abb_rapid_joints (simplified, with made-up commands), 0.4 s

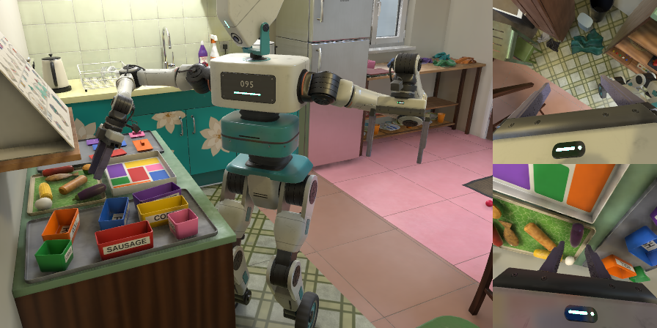R joints 44 88 -53 125 -125 72 -108, 440 -454 90, 43 -25 -87, 50 87 0, 52. L joints 126 122 -85 129 -84 115 -173, 225 499 220, 26 0 -97, 0 -100 0, 128. Torso joints 337. Base. Camera 1418 600 675, -83 -40 -39, -42 91 -2
T_ROB_R: MoveAbsJ [44.0,88.2,-53.0,124.6,-124.7,72.5,-107.7], v10, fine, tool0;
T_ROB_R: g_MoveTo 52.4;
T_ROB_L: MoveAbsJ [126.3,122.1,-84.9,128.7,-84.2,115.1,-172.6], v10, fine, tool0;
T_ROB_L: g_MoveTo 128.0;
Set_torso [336.8];
Set_base [0.0,0.0,0.0];

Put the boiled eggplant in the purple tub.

T_ROB_R: MoveAbsJ [40.6,84.8,-55.6,120.5,-130.1,68.4,-106.7], v150, fine, tool0;
